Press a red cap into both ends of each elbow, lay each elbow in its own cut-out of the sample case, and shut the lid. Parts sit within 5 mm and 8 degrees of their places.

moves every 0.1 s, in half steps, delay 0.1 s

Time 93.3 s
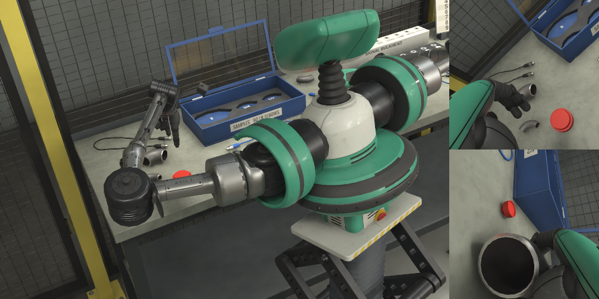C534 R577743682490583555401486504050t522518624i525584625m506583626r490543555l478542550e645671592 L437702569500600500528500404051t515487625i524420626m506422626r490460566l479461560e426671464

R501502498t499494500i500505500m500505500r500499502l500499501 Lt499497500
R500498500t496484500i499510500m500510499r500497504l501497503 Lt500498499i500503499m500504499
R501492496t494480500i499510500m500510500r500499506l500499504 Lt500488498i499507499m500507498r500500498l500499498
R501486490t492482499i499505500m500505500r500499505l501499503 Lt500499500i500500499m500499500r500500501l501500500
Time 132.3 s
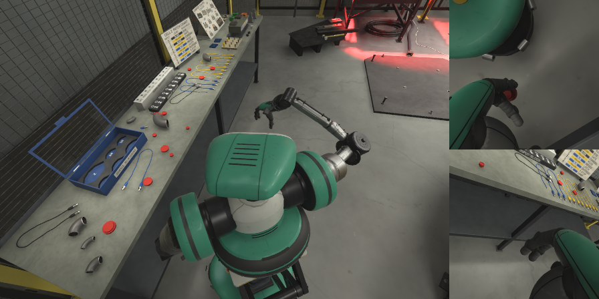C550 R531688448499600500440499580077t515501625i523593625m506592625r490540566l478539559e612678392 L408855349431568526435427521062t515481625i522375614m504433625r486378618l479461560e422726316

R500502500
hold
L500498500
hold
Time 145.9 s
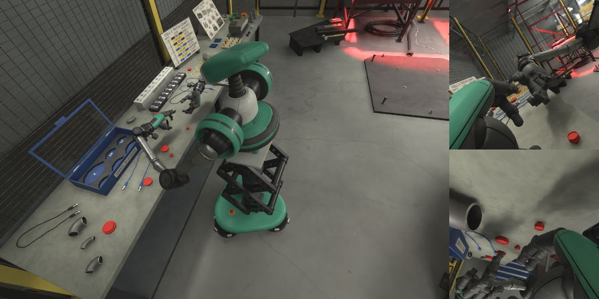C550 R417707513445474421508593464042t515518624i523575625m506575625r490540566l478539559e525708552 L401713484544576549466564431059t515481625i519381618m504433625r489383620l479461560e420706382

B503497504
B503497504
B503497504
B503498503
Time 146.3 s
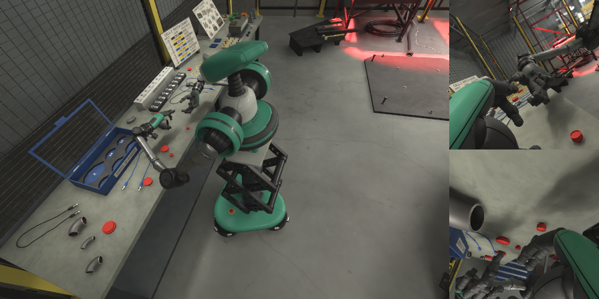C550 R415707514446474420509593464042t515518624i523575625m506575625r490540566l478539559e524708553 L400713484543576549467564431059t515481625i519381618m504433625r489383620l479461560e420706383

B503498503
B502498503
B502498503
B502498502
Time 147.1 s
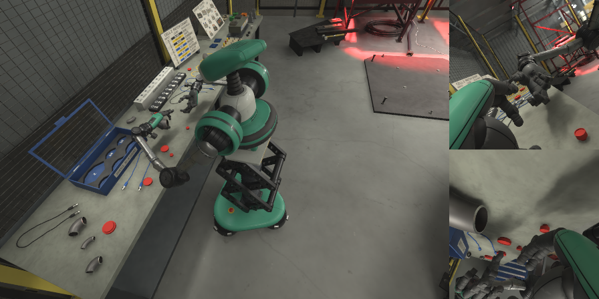C550 R413707515447474419509593464042t515518624i523575625m506575625r490540566l478539559e521708556 L398713485542576550468564430059t515481625i519381618m504433625r489382620l479461560e420706384

B501499501
hold
B503498504
B510492511
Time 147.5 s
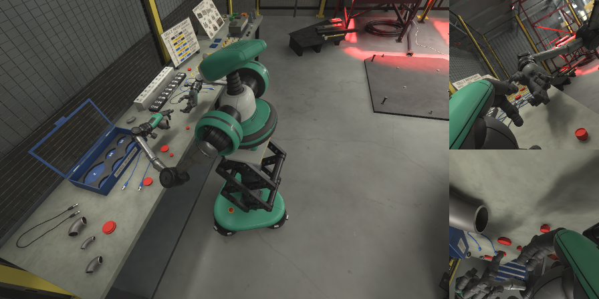C550 R413707515447474419509593464042t515518624i523575625m506575625r490540566l478539559e521708556 L398713485542576550468564430059t515481625i519381618m504433625r489382620l479461560e420706384

B517485520
B520482524
B517485520
B509492510
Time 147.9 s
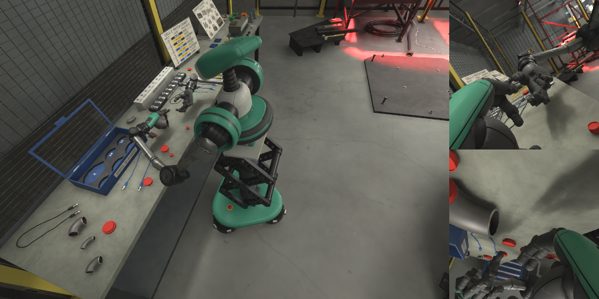C550 R404707519452474416512593464042t515518624i523575625m506575625r490540566l478539559e509708566 L391714488539576552473564428059t515481625i519381618m504433625r489382620l479461560e419706388

hold
hold
hold
hold
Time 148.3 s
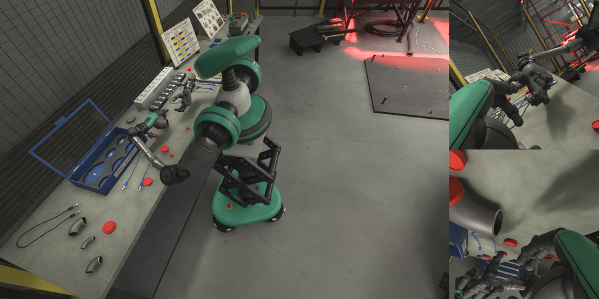C550 R404706517453474416511593465042t515518624i523575625m506575625r490540566l478539559e508708567 L391713487539575553473564428059t515481625i519381618m504433625r489382620l479461560e419706388

hold
hold
hold
hold
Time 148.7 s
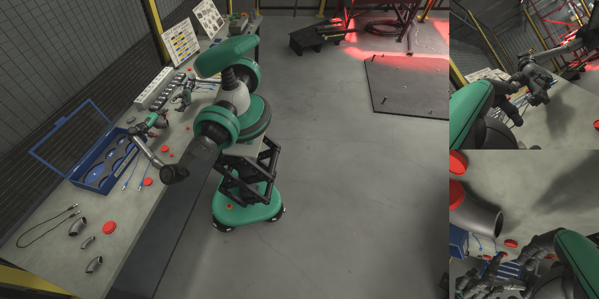C550 R403707518453474416512593465042t515518624i523575625m506575625r490540566l478539559e508708567 L390713488539576553473564428059t515481625i519381618m504433625r489382620l479461560e419706388

hold
Li503497499m499504501r498497498
Li505497499m500507498r496497498
Li505497498m500507497
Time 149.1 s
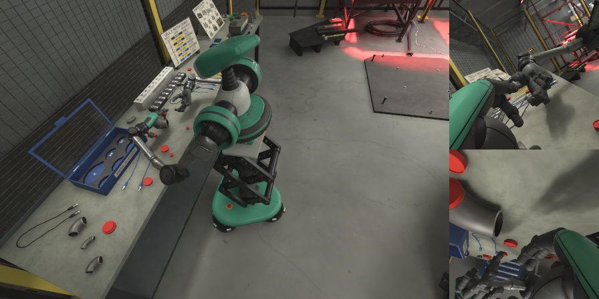C550 R404707518452474416512593465042t515518624i523575625m506575625r490540566l478539559e508708567 L391713488539576553473564428058t515481625i520380617m504435626r488383621l479461560e419706388

Li503497498m501507497r497497498
Lm500507497
Li501497498m500507497r499497498
Li501497498m500507496
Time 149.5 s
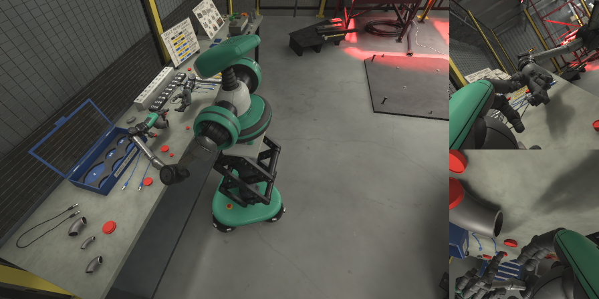C550 R404707518453474416512593465042t515518624i523575625m506575625r490540566l478539559e508708567 L391713488539576553473564428053t515481625i524379617m504445621r485384621l479461560e419706388

Lm500506496r500497498
Lm500506496
Lm500506496r500497498
Li500497498m501506496
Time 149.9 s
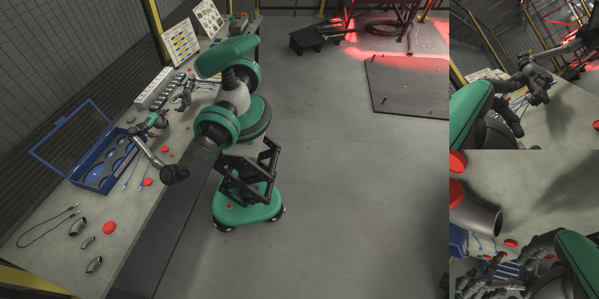C550 R404707518453474416512593465042t515518624i523575625m506575625r490540566l478539559e508708567 L391713488539576553473564428050t515481625i525379617m504453616r485385622l479461560e419706388

Lm501506496
Lm500506495r500497498
Li500497498m500505495 B498496495
Lm500505495 B493489486
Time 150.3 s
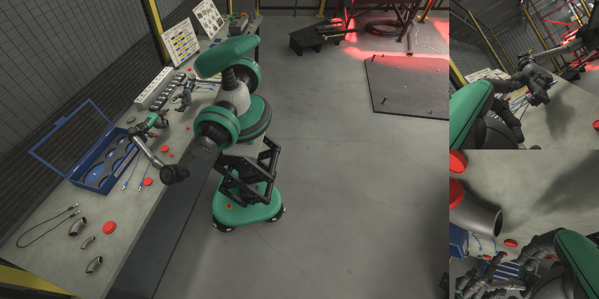C550 R404707518452474416512593465042t515518624i523575625m506575625r490540566l478539559e508708567 L391713488539575553473564428046t515481625i525378617m505460611r486386622l479461560e419706388

Lm500505495r499497498 B488482476
Li500497498m500505495 B483475467
Lm500505495 B479469459
Lm500503496r500497498 B475464453
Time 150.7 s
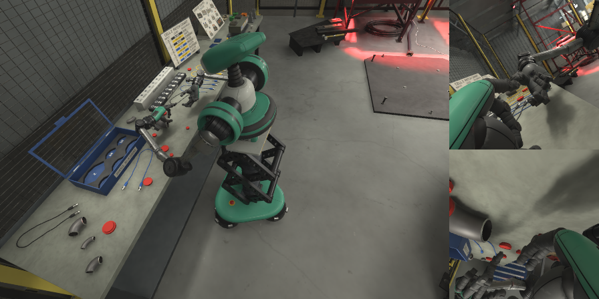C550 R420707535444474421508593464042t515518624i523575625m506575625r490540566l478539559e530708573 L405713506544575549466564431044t515481625i524377615m505467604r485388623l479461560e424706404

Li501497498m500502497 B472461448
Lm500501497 B471459445
Lr500497498 B471459444
Li500497498m500500498 B471460445
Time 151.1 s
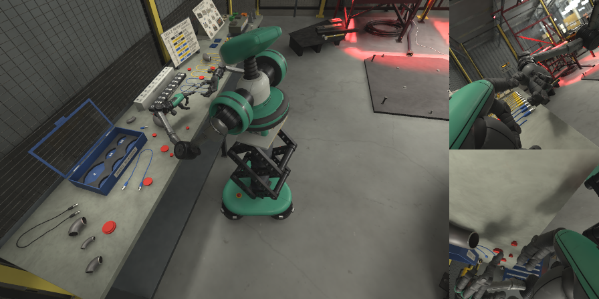C550 R448707556434474429503593463042t515518624i523575625m506575625r490540566l478539559e556708578 L428713530550576542457564436044t515481625i525374614m505469600r485389623l479461560e431706423

Li500497498m500500498 B473462449
Li500497498m500500498r500497499 B476466454
Li500497498m500500498 B480471461
Li500497498m500500498r500497499 B484477469
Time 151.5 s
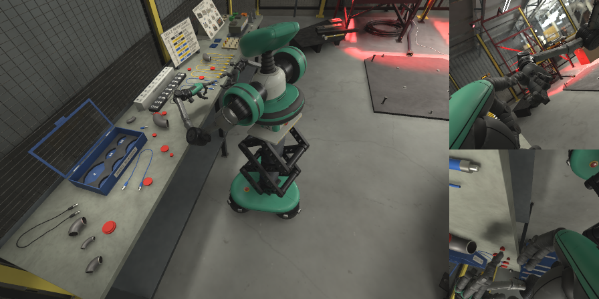C550 R482707575424474441497593463042t515518624i523575625m506575625r490540566l478539559e597708579 L459713552556576533447564444046t515480625i525371611m505469597r486387623l479461560e446706449

Lm500500498r500497498 B489483478
Li500497498m500500498r499497498 B495491488
Li500497498m500500498 B499496494
Li500497498m500500498r499497498 B502494492
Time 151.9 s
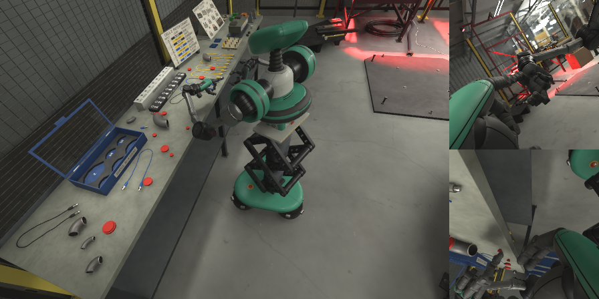C550 R492707579421474444495593463042t515518624i523575625m506575625r490540566l478539559e606708578 L467713557557576531445564446047t515480625i525368609m505469595r485388623l479461560e450706455

Lm500500498 B504488484
Li500498498m500500498 B506482475
Lm500500498r500497498 B508476466
Lm501500498 B509470458
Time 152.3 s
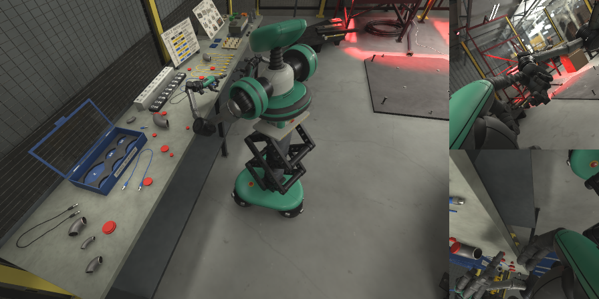C550 R502707590417474450493593464042t515518624i523575625m506575625r490540566l478539559e617708581 L476713570560575527441564451048t515481625i525367608m505469592r485389624l479461560e452706469

Lm501500498 B510464450
Lm500500498r500497499 B511460443
Lm500499498 B513455437
Lm500499498r500497499 B513451431
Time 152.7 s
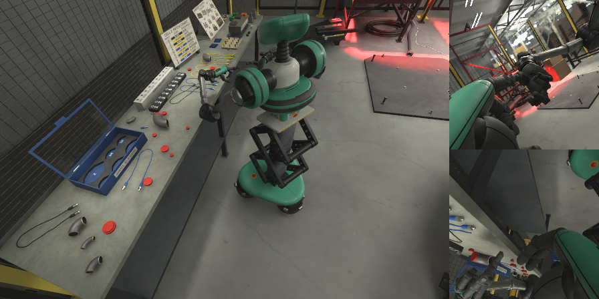C550 R526707609411474462488593465042t515518624i523575625m506575625r490540566l478539559e635708584 L497713593563575518435564459048t515481625i525367608m506469590r485388623l479461560e458706492

Lm500499498r500497498 B514447427
Lm500500498r500497498 B515445423
Lm500500498 B515443420
Lm500500498r500497498 B515441417
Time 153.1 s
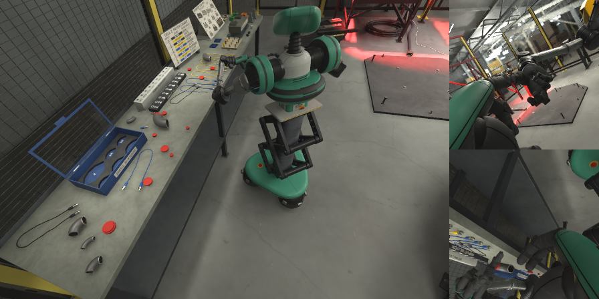C550 R568707633405474483481593469042t515518624i523575625m506575625r490540566l478539559e668708584 L536713623566575504428564475048t515481625i525367608m506468587r485388623l479461560e475706532

Li501497498m500499498 B515440416
Lm500499498 B515440416
Li501498498m500499498r500497499 B515440417
Li500498498m500499498 B515442419
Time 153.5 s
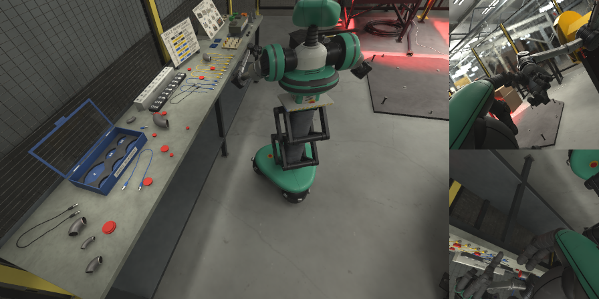C550 R626707647404474510473593475042t515518624i523575625m506575625r490540566l478539559e713708571 L593713647564575485423564496050t515480625i526364606m506467584r486389624l479461560e514706581

Li500498498r499497498 B515444422
Li500498497m500500499r499497498 B514447425
Li500498498 B513450430
Li500497497r500495497 B512454435
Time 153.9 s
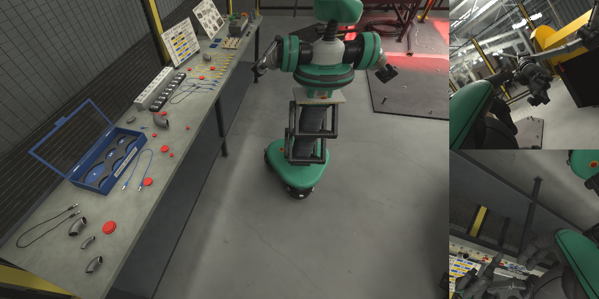C550 R670707648408474529468593481042t515518624i523575625m506575625r490540566l478539559e735708558 L637713654560576473424564511051t515480625i526362603m506466582r485385621l479461560e541706602

Li500496496r500494497 B512458441
Li500498497r500494497 B511463448
Li500498497r500494496 B509468455
Li500498497 B508474463
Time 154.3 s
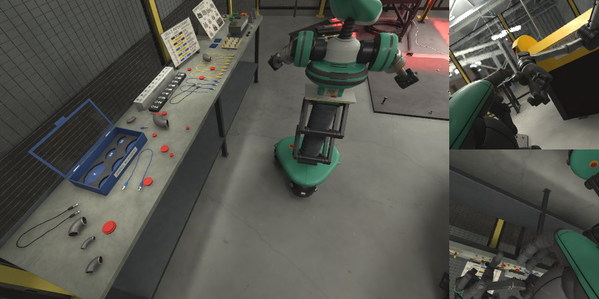C550 R706707641414474544465593487042t515518624i523575625m506575625r490540566l478539559e756708540 L675713653554576463427564524053t515480625i526359599m506467582r485378618l479461560e573706619

Lr499496497 B507480472
Lr499493496 B505486480
Lr499493495 B502492489
hold
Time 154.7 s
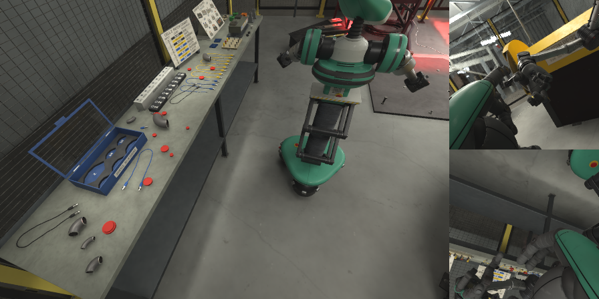C550 R722707636418474550464593490042t515518624i523575625m506575625r490540566l478539559e765708530 L692713650551576459429564529054t515480625i526357597m506467582r484371613l479461560e590706625

Lr500497498
Lr500497498
hold
Lr500497498
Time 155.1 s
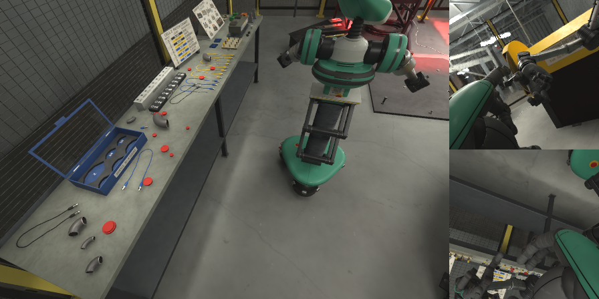C550 R721707636418474551465593490042t515518624i523575625m506575625r490540566l478539559e766708530 L691713650551575459429564530054t515480625i526357597m506467582r484368611l479461560e591706625

Lr500497498
Lr500497498
hold
Lr499497498
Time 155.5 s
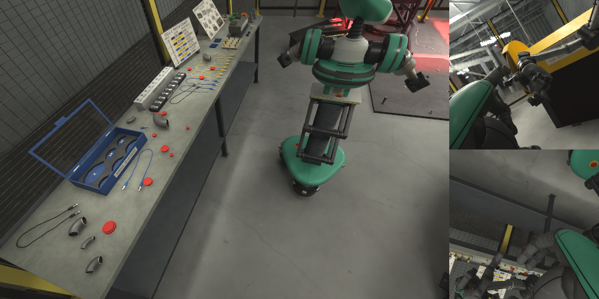C550 R721707636418474551465593490042t515518624i523575625m506575625r490540566l478539559e766708530 L691713650551576459429564530054t515480625i526357597m506467582r484365609l479461560e591706625

hold
R502498500502498498500 L496506498502502502500
R504496500506494492500 L484518495508504506500r500498497
R508494500511486484500 L468536491517506513500r500498497
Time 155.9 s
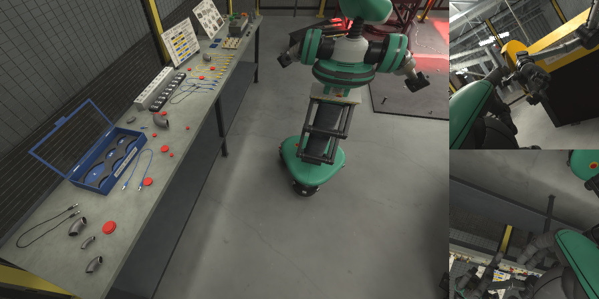C550 R722707636417475549466593490042t515518624i523575625m506575625r490540566l478539559e766708530 L691714650550577460429563531054t515480625i526357597m506467582r483363607l479461560e591706625

R512490499519478475500 L449558488525510521500r500496496
R516486501525472469500 L437576485531512527500r500494494
R516484501527470467500 L431584481533512529500r500494494
R516482499527468467500 L431584481533512529500
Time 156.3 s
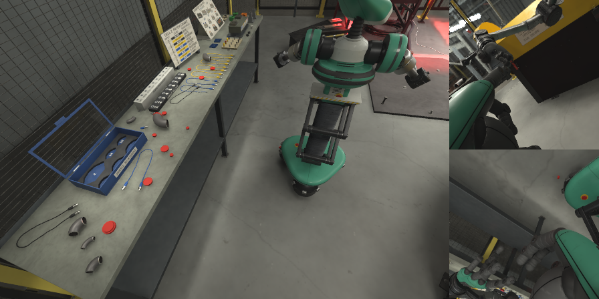C550 R725704635405488528488599502042t515518624i523575625m506575625r490540566l478539559e769704537 L677731647532592476422540549054t515481625i526357597m506467582r483357600l479461560e580704622

R514484499527470467500 L433586481531514527500
R514484499527470465500 L435586481529514525500e457486484
R514484499527470465500 L435588481529512525500
R514482499527470465500 L435590481529512525500
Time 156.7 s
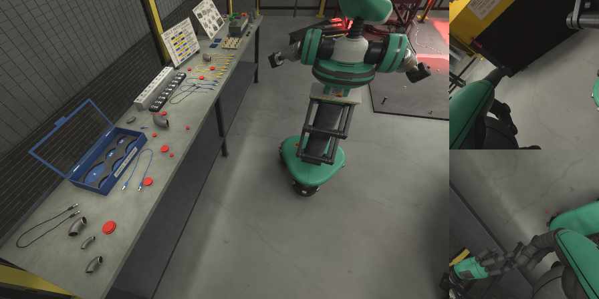C550 R728702634401510505511597522042t515518624i523575625m506575625r490540566l478539559e771699544 L662750644513599496423512562054t515481625i526357597m506467582r483355598l479461560e571702618

R512482499527470467500 L437592481527512523500
R512482499527470467500 L439592481525510523500
R512484497527470465500 L441592480525510521500
R512482497527470465500 L441594480525510519500
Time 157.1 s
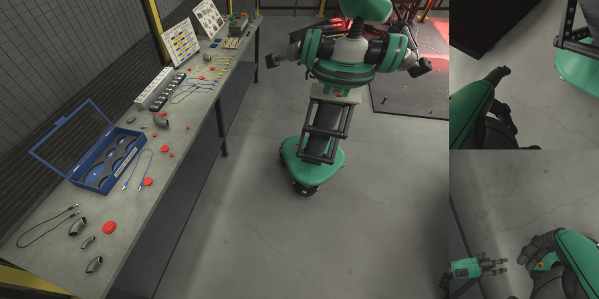C550 R731700633406532489525588541042t515518624i523575625m506575625r490540566l478539559e772696548 L650768641498599512427490568054t515481625i526357597m506467582r483355598l479461560e566701615

R512482497527470467500 L441596480523510519500
R512482497527470467500 L441596480523508519500
R512484495527470465500 L441596482523508519500
R510484496527470465500 L443596482521508517500
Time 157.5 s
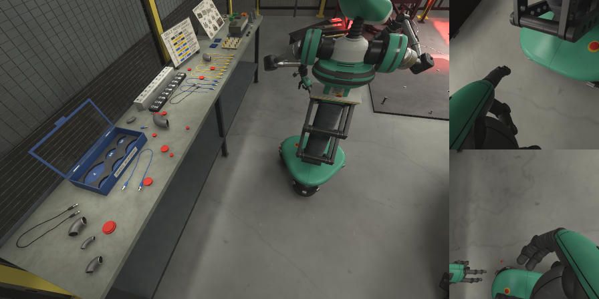C550 R734697632424561477534567566042t515518624i523575625m506575625r490540566l478539559e774690551 L635791637484593532436466569054t515481625i526357597m506467582r483355598l479461560e561703608

R510482496527470467500 L443596480521510517500
R510482494527470467500 L443596480521510517500
R510484494527470467500 L443596480523508517500
R508486494527470467500 L443598480523508517500
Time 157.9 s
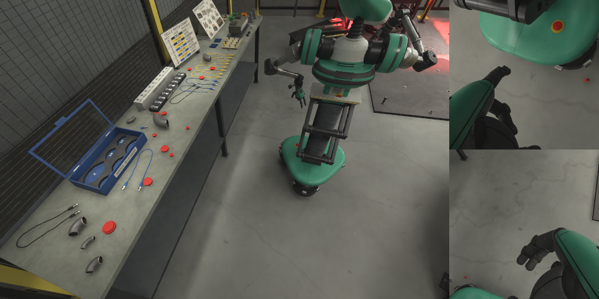C550 R737694631448582477531544584042t515518624i523575625m506575625r490540566l478539559e776687550 L623812634476585547446448566054t515481625i526357597m506467582r483355598l479461560e563708603

R508486494527470467500 L443598480521510517500
R510484492527470467500 L443598480521510517500
R510484492527470467500 L441598480523508517500
R508486492527470467500 L441598480523508517500
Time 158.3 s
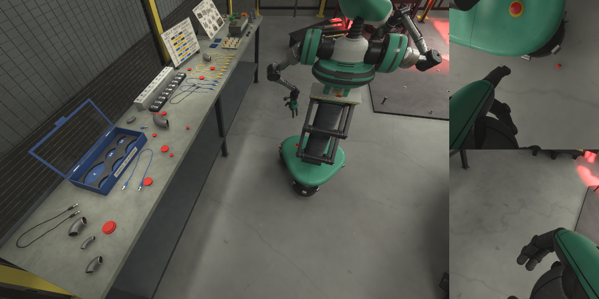C550 R740691630475596485518520596042t515518624i523575625m506575625r490540566l478539559e778684546 L610833631469572562458431559054t515481625i526357597m506467582r483355598l479461560e569717596

R508488492525470467500 L443594482521508517500
R508490492523474471500 L451582484519508515500
R508494494517480479500 L465562485514506511500
R504496496509488488500 L480536491
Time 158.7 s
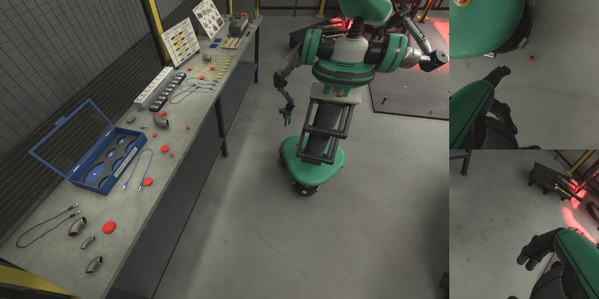C550 R743690629496600497503503600042t515518624i523575625m506575625r490540566l478539559e779682541 L600849628465560572469420552054t515481625i526357597m506467582r483355598l479461560e578725590

L492514496502500502500
L496504500
R500500500500500500500
hold
